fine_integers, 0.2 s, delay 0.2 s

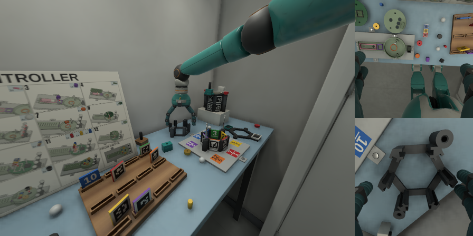R 576 -444 52, 1 1 -100, 71 70 1, 117, tips 0 -68 145, 12 66 146, -12 66 147. L 415 142 322, 0 0 -100, 0 -100 0, 126, tips 0 75 145, 12 -74 147, -12 -74 147. Base. Head -42 21. Camera 177 -62 288, 69 -63 -36, -67 -74 0
57644,-44430,5212,12146,28889,204,11665,0,-6758,14522,1151,6631,14640,-1152,6602,14657,41526,14248,32178,-31412,1,-1,12610,0,7514,14544,1152,-7402,14656,-1151,-7403,14656,0,0,0,-7337,3665

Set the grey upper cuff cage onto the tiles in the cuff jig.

57652,-44366,4221,12132,28888,199,11405,0,-6413,14521,1152,6347,14636,-1152,6368,14653,41530,14264,32183,-31410,1,-3,12610,0,7514,14544,1151,-7402,14656,-1152,-7403,14656,-23,-21,0,-7332,3663
